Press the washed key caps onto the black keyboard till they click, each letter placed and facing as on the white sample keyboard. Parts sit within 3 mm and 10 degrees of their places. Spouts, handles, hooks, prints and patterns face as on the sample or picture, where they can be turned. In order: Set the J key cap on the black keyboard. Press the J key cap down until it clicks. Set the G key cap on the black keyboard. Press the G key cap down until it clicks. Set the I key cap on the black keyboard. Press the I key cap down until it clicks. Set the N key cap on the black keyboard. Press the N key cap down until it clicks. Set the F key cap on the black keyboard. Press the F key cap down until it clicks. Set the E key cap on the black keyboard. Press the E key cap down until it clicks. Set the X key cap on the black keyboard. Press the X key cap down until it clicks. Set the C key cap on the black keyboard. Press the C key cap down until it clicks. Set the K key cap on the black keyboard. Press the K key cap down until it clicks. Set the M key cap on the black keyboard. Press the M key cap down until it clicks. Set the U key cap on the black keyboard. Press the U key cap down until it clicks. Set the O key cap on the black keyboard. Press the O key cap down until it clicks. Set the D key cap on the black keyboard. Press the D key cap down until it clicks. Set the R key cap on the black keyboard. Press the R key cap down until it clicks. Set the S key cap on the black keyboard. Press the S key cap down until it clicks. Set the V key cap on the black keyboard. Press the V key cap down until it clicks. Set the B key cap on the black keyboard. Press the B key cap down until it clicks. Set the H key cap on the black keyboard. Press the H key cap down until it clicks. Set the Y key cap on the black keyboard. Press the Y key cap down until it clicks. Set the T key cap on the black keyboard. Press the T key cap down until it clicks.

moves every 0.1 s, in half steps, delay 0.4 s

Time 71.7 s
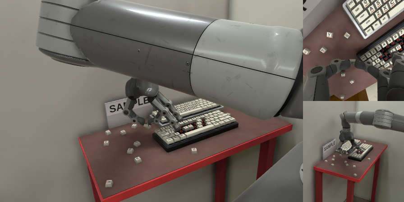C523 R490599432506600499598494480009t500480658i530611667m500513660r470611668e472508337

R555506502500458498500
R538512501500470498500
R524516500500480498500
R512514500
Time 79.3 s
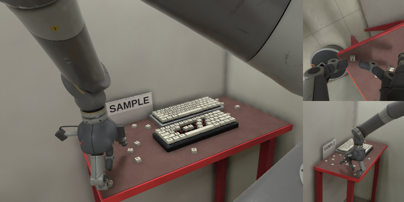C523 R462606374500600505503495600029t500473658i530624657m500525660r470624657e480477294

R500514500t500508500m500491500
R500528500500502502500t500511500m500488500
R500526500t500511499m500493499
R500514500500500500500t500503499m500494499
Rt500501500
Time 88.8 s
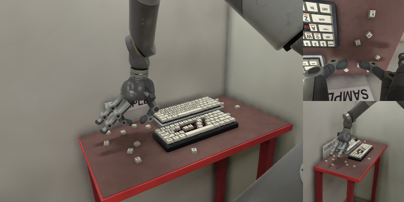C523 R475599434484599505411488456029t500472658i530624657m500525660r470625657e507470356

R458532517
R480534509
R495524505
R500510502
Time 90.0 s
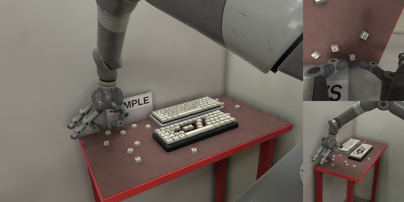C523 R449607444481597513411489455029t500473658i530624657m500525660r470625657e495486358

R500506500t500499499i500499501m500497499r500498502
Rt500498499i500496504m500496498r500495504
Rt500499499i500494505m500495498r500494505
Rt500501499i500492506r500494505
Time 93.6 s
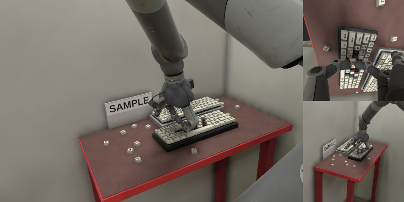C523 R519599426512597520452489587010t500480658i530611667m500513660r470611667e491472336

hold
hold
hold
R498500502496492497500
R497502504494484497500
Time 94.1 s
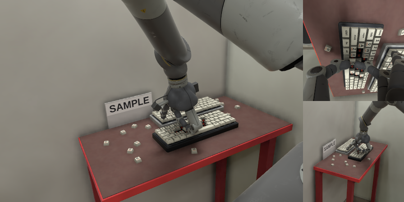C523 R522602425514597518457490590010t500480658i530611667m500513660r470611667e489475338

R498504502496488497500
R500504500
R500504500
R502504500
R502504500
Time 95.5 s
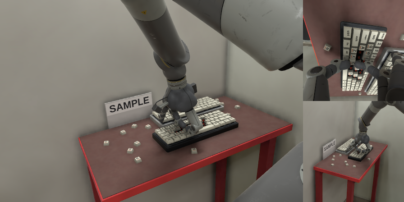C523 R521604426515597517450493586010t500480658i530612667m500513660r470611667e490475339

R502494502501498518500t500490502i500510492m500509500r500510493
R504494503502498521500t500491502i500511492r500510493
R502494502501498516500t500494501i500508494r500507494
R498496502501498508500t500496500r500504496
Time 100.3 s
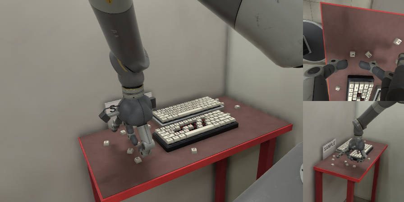C523 R481603399498600505452495588029t500473658i530625657m500525660r470624657e487469321

hold
R502502500m500499500
R502514500t500509500m500490500
R500526502t500511500m500488500
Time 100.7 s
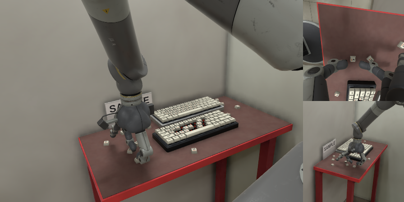C523 R480607398498600505452495588029t500473658i530625657m500525660r470624657e486471322

R500522502t500504500m500496500
R500514500t500501499i500497503m500498498r500497503
Ri500500499m500497500r500501500e494508501
Rt500503500m500496500
Rt500504500i500501499
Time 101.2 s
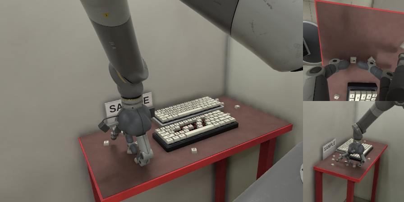C523 R480610398498600505452495588016t500478658i530625657m500518661r470624657e485473324

Rt500505500
Rt500501499i500503497m500497498r500498502
Ri500499501m500496498r500495504
Ri500497502r500494505
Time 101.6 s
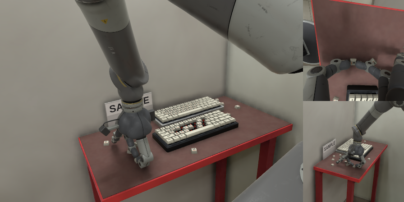C523 R480612398498600505452495588011t500480658i530622660m500514660r470625657e484474324

Rt500502499i500497502m500496498r500494505
Ri500498502r500493505
R500498500i500494504r500493505
R500496500
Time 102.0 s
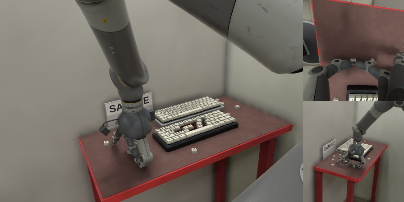C523 R480611398497600505452495588010t500481658i530621661m500514660r470623658e484474324

R500492500i500496503r500496503
R500488500i500497502
R504476503
R509462506
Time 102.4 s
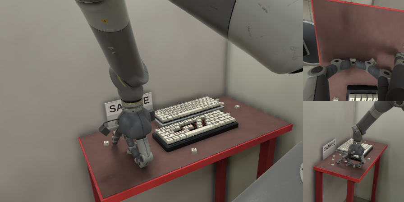C523 R480611398497600505452495588010t500481658i530617663m500514660r470615665e484474324

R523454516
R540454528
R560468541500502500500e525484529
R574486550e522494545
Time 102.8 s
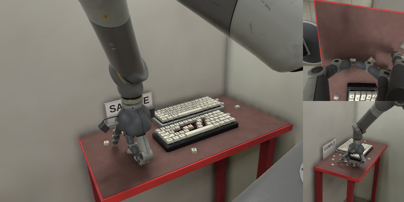C523 R480608399497600505452495588009t500481658i530611667m500514660r470611668e485472323

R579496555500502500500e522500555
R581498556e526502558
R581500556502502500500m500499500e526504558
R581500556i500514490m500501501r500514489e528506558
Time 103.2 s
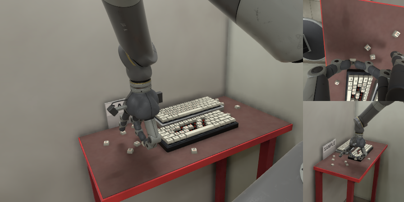C523 R489599404497600505453494588009t500481658i530611668m500514660r470611668e491467325

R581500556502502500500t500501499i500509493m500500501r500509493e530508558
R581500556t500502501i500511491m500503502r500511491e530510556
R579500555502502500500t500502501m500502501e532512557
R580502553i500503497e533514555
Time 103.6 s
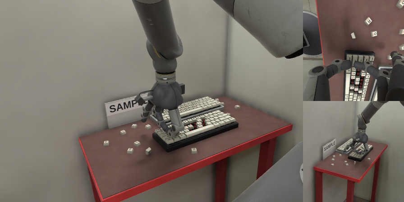C523 R507599417497600505454494589004t500483657i530611668m500510658r470611668e496467338

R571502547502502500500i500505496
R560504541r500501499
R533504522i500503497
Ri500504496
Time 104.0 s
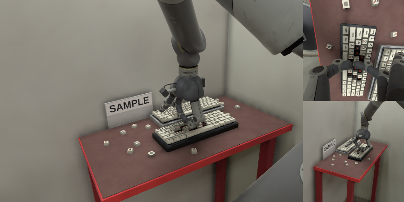C523 R525599429496600506455493589005t500484658i530620661m500512660r470623658e504469351

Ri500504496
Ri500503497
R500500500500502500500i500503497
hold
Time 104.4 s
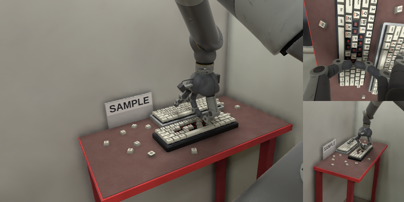C523 R537600438496600506456493589004t500485658i530622660m500512660r470624657e510472360

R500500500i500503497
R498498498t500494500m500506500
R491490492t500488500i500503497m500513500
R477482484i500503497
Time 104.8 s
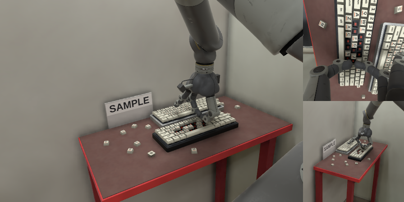C523 R537599437496600507456492590004t500485658i530620662m500512660r470625657e509471359

R455476467t500492500i500503497
R439476454
R428482448i500505496e466480439
R421490445498498498500
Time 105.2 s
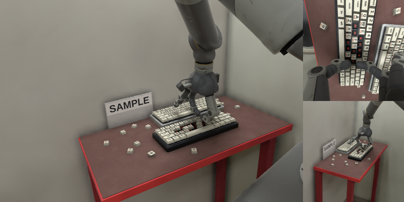C523 R535598436496600507456492590019t500478658i530617663m500520660r470625657e509471358

R417496444
R417500444i500505496
R419500444498498500500i500505496e472498444
R422500447496498499500e473502446
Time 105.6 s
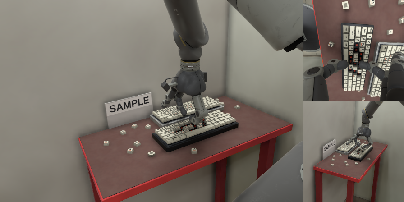C523 R521594426496600507456492590029t500473658i530617664m500525660r470625657e504465347

R431500453e478502453
R442500461e483502462
R457500470i500502498
R469500480
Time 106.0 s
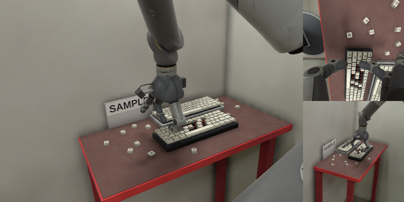C523 R503593414497600506455494589030t500473658i530623658m500525660r470625657e497464334

R484500489
Ri500503497
R498500500
R500500500
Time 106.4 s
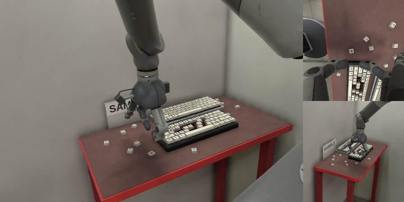C523 R492593406498600505455494589030t500473658i530623659m500525660r470625657e493464325

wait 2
R500502500497498504500
R502504500496494509500
R504506501495492517500
R504506501491490525500
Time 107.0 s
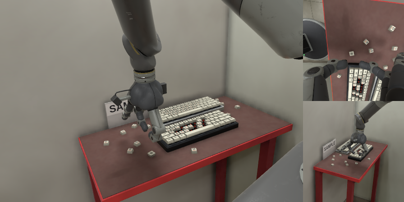C523 R490593405498600505455494589030t500473658i530623659m500525660r470625657e493464323

R504506501489488528500
R504508501488486530500
R504510501488486532500
R504512503486486532500
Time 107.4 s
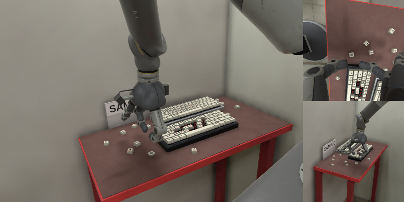C523 R490594405490600502452494588030t500473658i530623659m500525660r470625657e497462328

R504514503486484530500
R504520503486484530500e527532572
R504530501487486526500
R502538500488490522500
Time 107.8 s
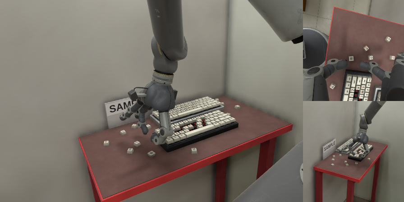C523 R490596404469595492445489583030t500473658i530623659m500525660r470625657e508459342

R502536500492494513500
R502528500497498506500
R500514498
hold
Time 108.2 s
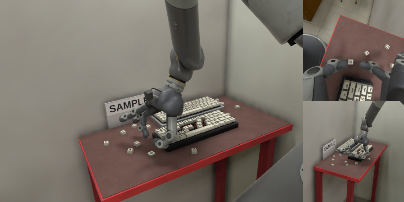C523 R491600405452585478438485577030t500473658i530623659m500525660r470625657e514466357

R500500500
hold
R500502500t500504500i500502498m500496500
R500514500t500505500m500495500
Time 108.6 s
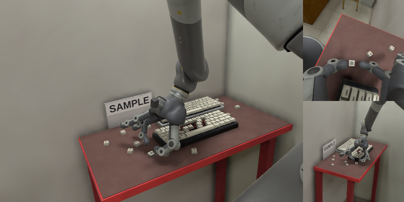C523 R491606405447581474437484576030t500473658i530623659m500525660r470625657e516472364

R500528500m500495500
R500526500t500504500m500495500
R502514500m500495500
Rt500503500m500495500
Rt500503500m500495500
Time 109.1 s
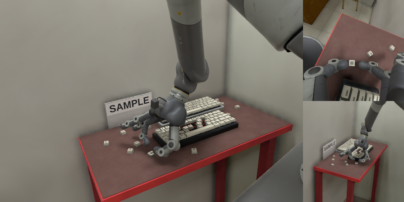C523 R491608405447581474437483576024t500475658i530622660m500523660r470625657e515472365

Rt500504500m500495500
Rt500504500m500495500
Rt500500499m500498499r500499501
Ri500501499r500497503
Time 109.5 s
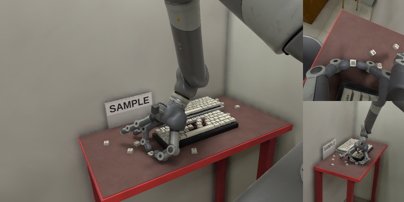C523 R491611404447581474437484576015t500479658i530621660m500517660r470625657e515475367

Rr500495504
R500502500i500500499m500499499r500495504
hold
hold
